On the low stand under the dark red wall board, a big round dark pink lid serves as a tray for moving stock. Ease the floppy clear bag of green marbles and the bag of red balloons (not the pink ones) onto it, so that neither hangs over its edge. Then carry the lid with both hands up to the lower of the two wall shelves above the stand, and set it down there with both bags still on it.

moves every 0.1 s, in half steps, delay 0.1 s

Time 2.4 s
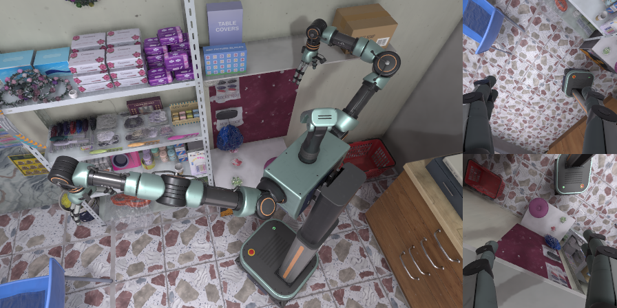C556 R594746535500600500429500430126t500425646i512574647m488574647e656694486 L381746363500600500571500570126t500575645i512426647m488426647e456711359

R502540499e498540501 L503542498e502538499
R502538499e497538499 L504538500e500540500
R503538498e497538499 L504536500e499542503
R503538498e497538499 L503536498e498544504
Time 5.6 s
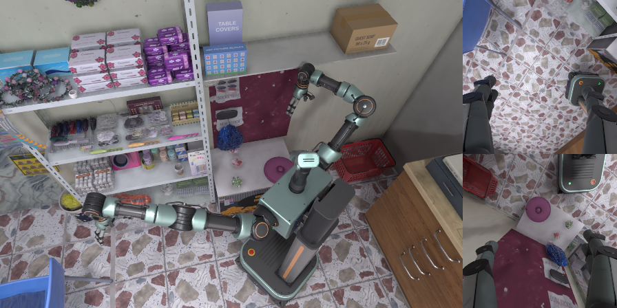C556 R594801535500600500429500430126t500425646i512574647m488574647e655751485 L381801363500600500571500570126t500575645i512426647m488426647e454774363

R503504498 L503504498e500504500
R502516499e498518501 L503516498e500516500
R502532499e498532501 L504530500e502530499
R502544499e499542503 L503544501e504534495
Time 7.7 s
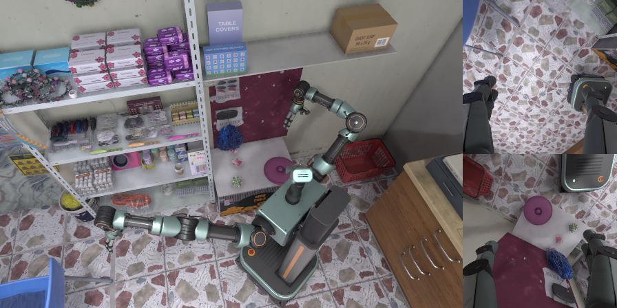C556 R594829535500600500429500430126t500425646i512574647m488574647e655778485 L381829363500600500571500570126t500575645i512426647m488426647e454801363

R488510496496494509500
R478518495492490514500
R467524492491486520500
R456530489489482525500
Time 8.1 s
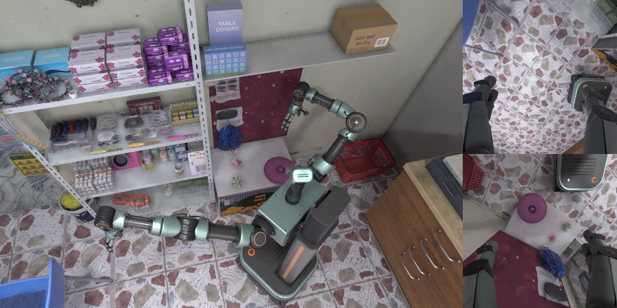C556 R590832534493600496433492426126t500425646i512574647m488574647e656780487 L381829363500600500571500570126t500575645i512426647m488426647e454801363

R446534484486480532500
R436536480485478537500
R430532477484478543500
R424526471482480548500
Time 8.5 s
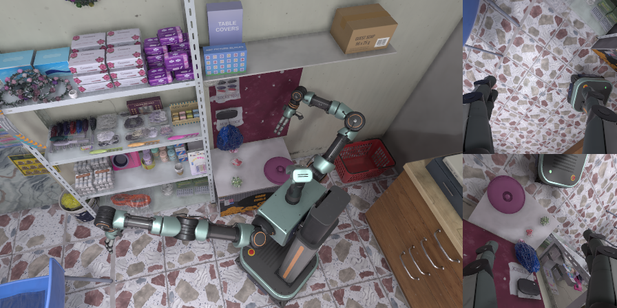C556 R576839530470594483451469419126t500425646i512574647m488574647e658787493 L381829363500600500571500570126t500575645i512426647m488426647e454801363

R420520469483482553500
R417512471482484560500
R417504471482490563500
R420496476482498563500
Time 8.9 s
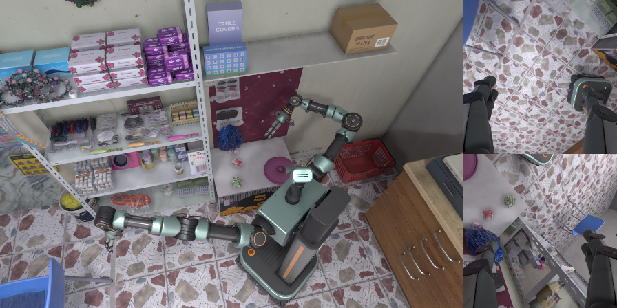C556 R557843524439571465480443420126t500425646i512574647m488574647e660799501 L381829363500600500571500570126t500575645i512426647m488426647e454801363

R424488483481504565500
R433482494480510564500
R442480505480518559500
R451482516478526556500e507602515
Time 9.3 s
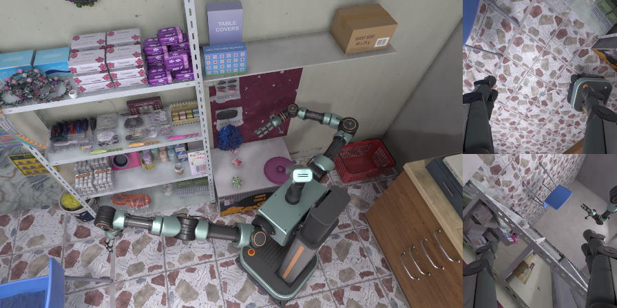C556 R540839521413530461507429430126t500425646i512574647m488574647e662816507 L381829363500600500571500570126t500575645i512426647m488426647e454801363

R461490528475532548500e504606507
R471502536474538542500e503606501
R478516541472542531500e500604493
R486534543472542519500e499600487
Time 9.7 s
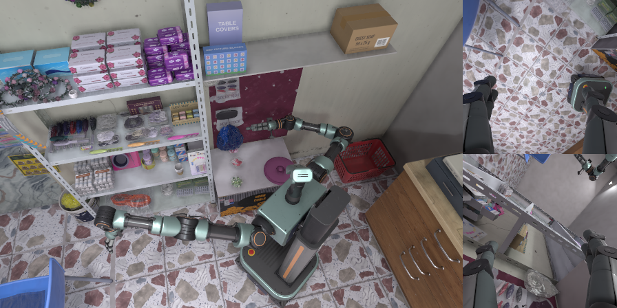C556 R532838528402492483516421441126t500425646i512574647m488574647e663839509 L381829363500600500571500570126t500575645i512426647m488426647e454801363

R493550542470540511500e496600479
R496564533467538504500e493596474
R499574522467534496500
R501584509469528491500
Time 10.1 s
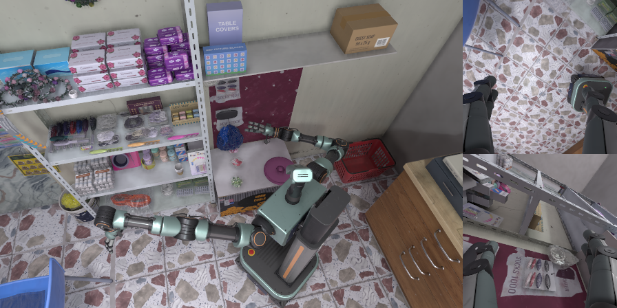C556 R529850537402486515506410458126t500425646i512574647m488574647e662860505 L381829363500600500571500570126t500575645i512426647m488426647e454801363

R501588495468520486500
R500588481468514482500
R498584471471508480500
R498578459474502481500
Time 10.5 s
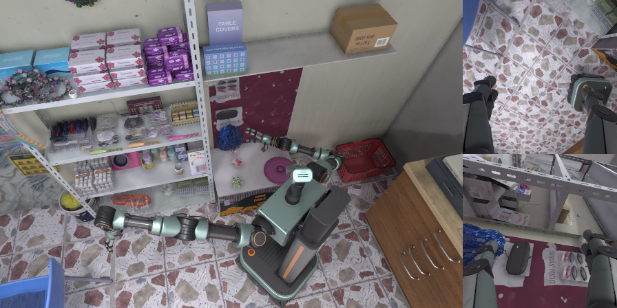C556 R529869536405502531492402480126t500425646i512574647m488574647e660878495 L381829363500600500571500570126t500575645i512426647m488426647e454801363

R499570452475498482500
R498560447478494483500
R499552444479490485500
R499540449483490487500
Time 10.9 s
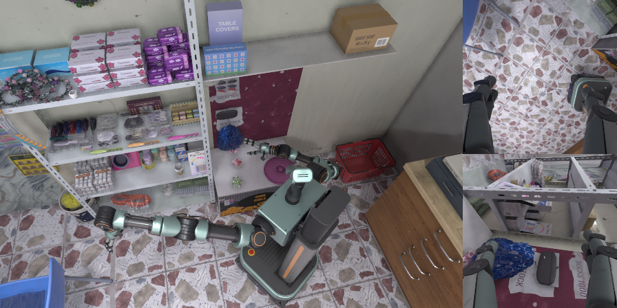C556 R528885525406520527479402497126t500425646i512574647m488574647e657890485 L381829363500600500571500570126t500575645i512426647m488426647e454801363

R500532453487490489500
R498522459489490493500
R499516468490492495500
R501510478493494497500
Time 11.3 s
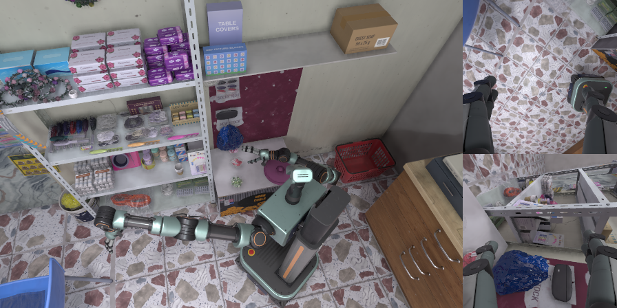C556 R528892515406528518472404505126t500425646i512574647m488574647e655895478 L381829363500600500571500570126t500575645i512426647m488426647e454801363

R503506486
R503502493
hold
hold
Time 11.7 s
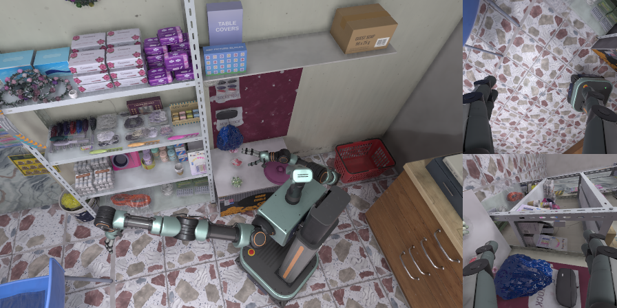C556 R528893512406530516471405507126t500425646i512574647m488574647e655896476 L381829363500600500571500570126t500575645i512426647m488426647e454801363

hold
hold
hold
R503496501
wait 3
R500508500496500493500
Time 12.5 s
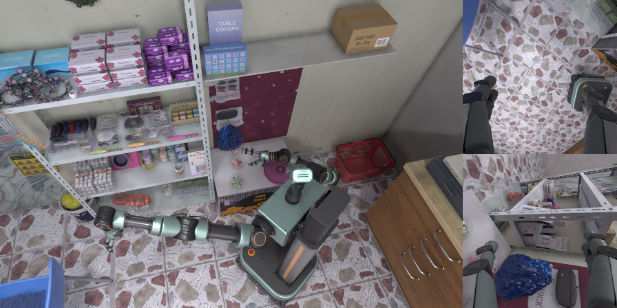C556 R528893513406530516471405507126t500425646i512574647m488574647e655896477 L381829363500600500571500570126t500575645i512426647m488426647e454801363

R494518501491500485500
R489530505488502477500
R488538507485502472500
R488544507482500466500
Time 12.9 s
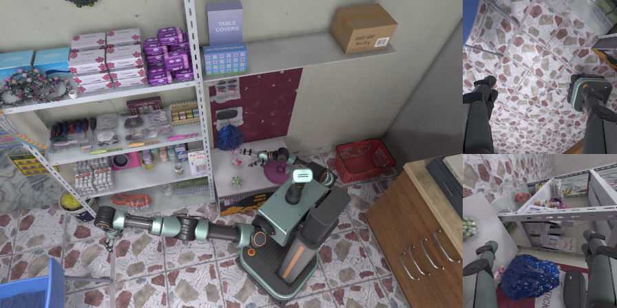C556 R527897513410540514461409512126t500425646i512574647m488574647e648901475 L381829363500600500571500570126t500575645i512426647m488426647e454801363

R485548507482500466500
R485550507481502465500
R485552507483502464500
R485554507484500465500
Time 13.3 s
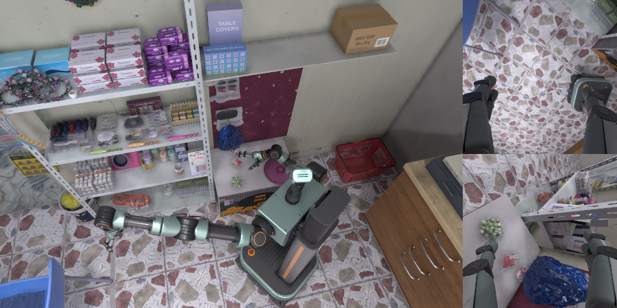C556 R524909515423563508440423524126t500425646i512574647m488574647e627910472 L380829363500600500571500570126t500575645i512426647m488426647e454801363

R485556507482500466500
R485558507481502465500
R484560508483502464500
R484562508484502465500
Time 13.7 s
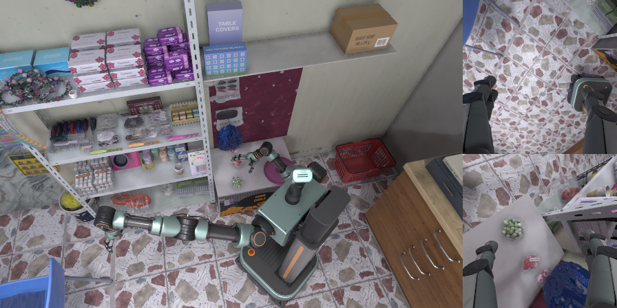C556 R520922516442581498423446534126t500425646i512574647m488574647e607912470 L380829363500600500571500570126t500575645i512426647m488426647e454801363

R484564508482502466500
R486566508482502466500
R486568508482500466500
R485564507486500469500
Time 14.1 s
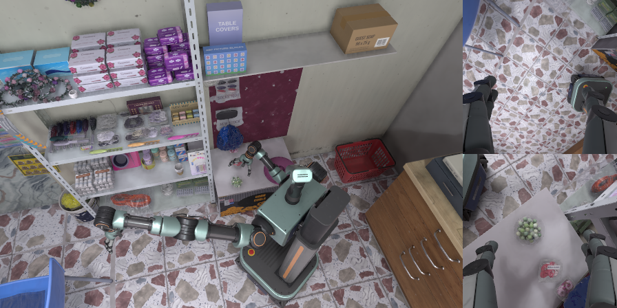C556 R517937517465593487413473540126t500425646i512574647m488574647e591908472 L380829363500600500571500570126t500575645i512426647m488426647e454801363

R485562507487502471500
R489548505488502477500
R495534503492500484500
R498516501
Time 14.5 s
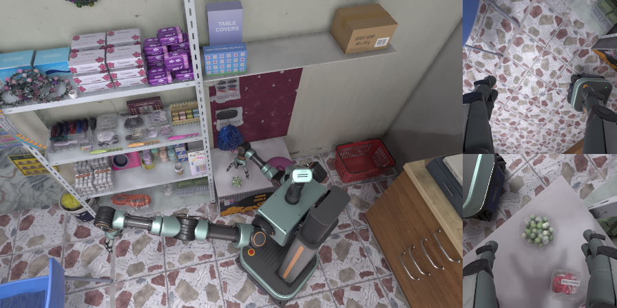C556 R514950518486596476410497542126t500425646i512574647m488574647e579902477 L380829363500600500571500570126t500575645i512426647m488426647e454801363

hold
R503498501500502500500
hold
hold
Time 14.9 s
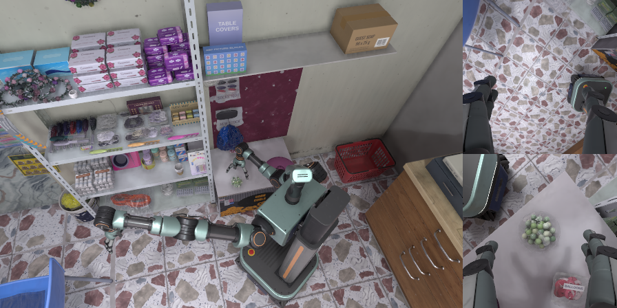C556 R514952519489596475410501543126t500425646i512574647m488574647e577901478 L380829363500600500571500570126t500575645i512426647m488426647e454801363

R500518493t500504500i500496500m500496500
R497536488t500512500i500488500m500488500
R498550485t500512500
R499556487t500510499i500490499m500490499
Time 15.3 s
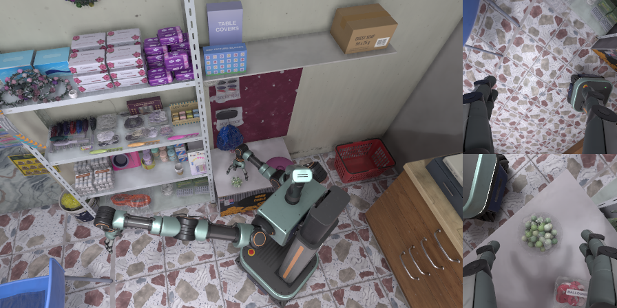C556 R513957517489596475410501543120t500430646i512568647m488568647e577901477 L380829363500600500571500570126t500575645i512426647m488426647e454801363

R501558490t500507500i500489500m500489500
R500552496t500505500i500489500m500489500
R499542498t500505500i500488500m500488500
R502534499t500507500i500488500m500488500
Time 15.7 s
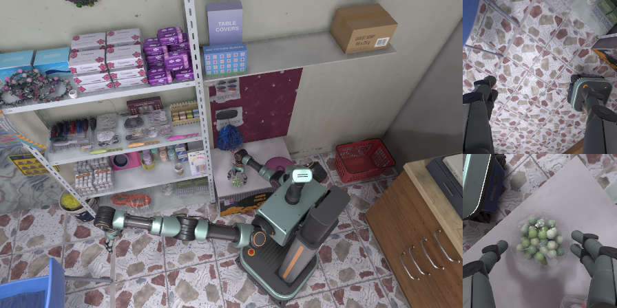C556 R513969515489596475410501543096t500441646i512554647m488555647e577901476 L380829363500600500571500570126t500575645i512426647m488426647e454801363

R505524497t500509500i500488500m500487500 L505498501
Rt500510500i500487500m500487500
Rt500499500i500498500m500498500
Rt500511500i500491500m500490500
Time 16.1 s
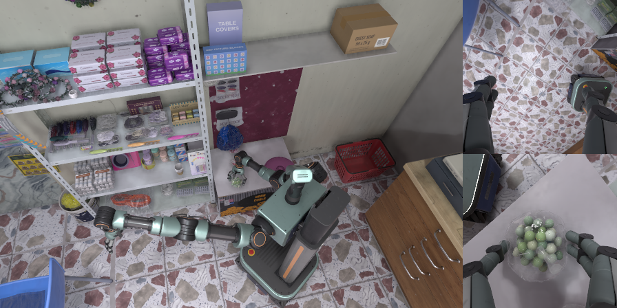C556 R512972516487596476410499543084t500446645i512546646m488548646e576901477 L380829363500600500571500570126t500575645i512426647m488426647e454801362

Rt500523499i500482499m500481499
Rt500533497i500474498m500474498
Rt500530496i500475497m500475497
Rt500526496i500476497m500476497
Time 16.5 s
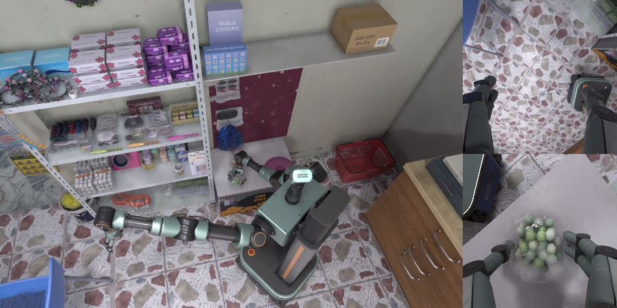C556 R512973516487596476410499543069t500455645i512540646m488542646e576901477 L380829363500600500571500570126t500575645i512426647m488426647e454801363

Rt500526494i500475495m500474495
Rt500525494i500475495m500474495
Rt500525493i500476495m500475495
Rt500524493i500476495m500475495
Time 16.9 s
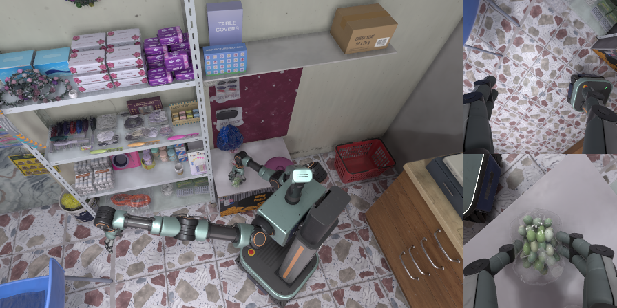C556 R512973516488596476410499543049t500466644i512531646m488533646e576901477 L380829363500600500571500570126t500575645i512426647m488426647e454801362

Rt500524493i500477494
Rt500524493i500477494m500477494
Rm500477494
Ri500479494
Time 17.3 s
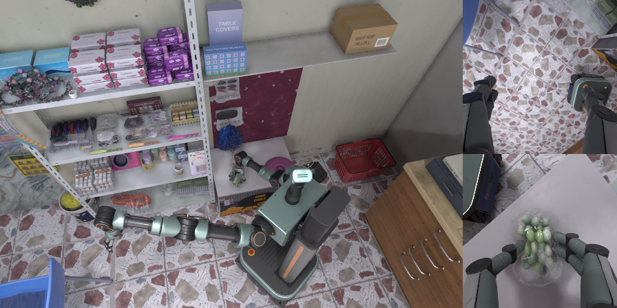C556 R512973516488596475410499543039t500471644i512526646m488528646e576901477 L380829363500600500571500570126t500575645i512426647m488426647e454801363

Rt500520494
Rt500518495i500482495m500481495
Rt500516496i500485496m500484496
Rt500514497i500486497m500485497
Rt500513497i500487497m500486497
R508502498t500513497i500487497
